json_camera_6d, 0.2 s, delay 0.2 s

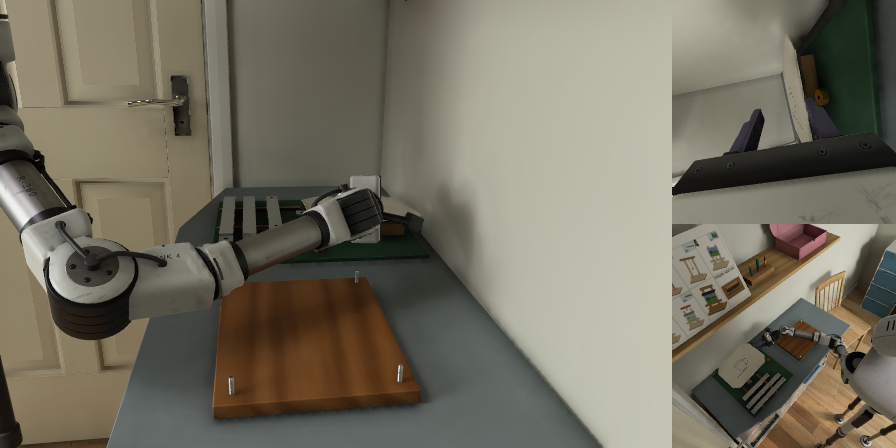R 69 -34 1024, 19 -9 98, 1 100 9, 59. Base. Camera 402, 2 -94 -34
{"arm": {"position": [0.069, -0.034, 1.024], "rotation": [0.981, 0.009, -0.194, 0.008, 0.996, 0.088], "gripper": 0.059}, "base": [0.000, 0.000, 0.000]}

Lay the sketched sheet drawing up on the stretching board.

{"arm": {"position": [0.069, -0.037, 1.022], "rotation": [0.981, 0.009, -0.194, 0.008, 0.996, 0.088], "gripper": 0.000}, "base": [0.000, 0.000, 0.000]}
